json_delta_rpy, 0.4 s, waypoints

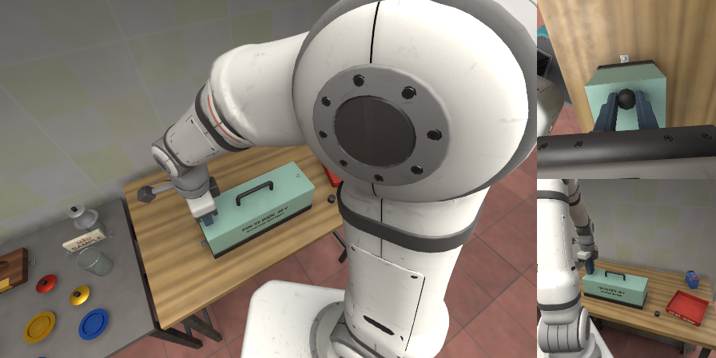R 268 351 879, 0 0 -100, 80 59 0, 23. Base. Head 8 53. Camera -2 160 1410, 60 9 -79, 14 -99 0

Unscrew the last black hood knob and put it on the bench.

{"arm": {"position": {"x": 0.2, "y": 0.7, "z": 2.3}, "rotation": {"roll": 0.0, "pitch": 0.0, "yaw": 51.9}, "grip": 0.00}, "base": {"forward": -0.1, "left": 0.0, "turn_left": 0.0}, "head": {"pan": -0.1, "tilt": -0.1}}
